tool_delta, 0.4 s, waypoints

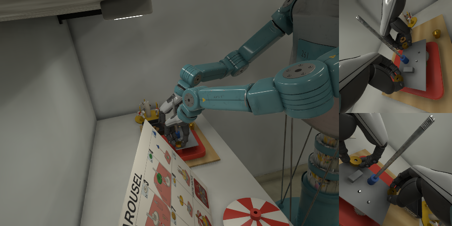R -48 460 815, 1 100 0, -98 1 -19, 18, tips 15 30 124, 24 62 125, 6 63 126. L -24 459 693, 0 100 -1, 79 -1 -61, 17, tips 16 -30 124, 24 -62 125, 6 -63 126. Base. Camera 1338, -6 44 90, 99 13 0

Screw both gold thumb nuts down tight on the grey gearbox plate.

R500500500499500544485t501511497i499495499m500493497 L500500500501500545485t498488497i499504499m500506498 B500500500
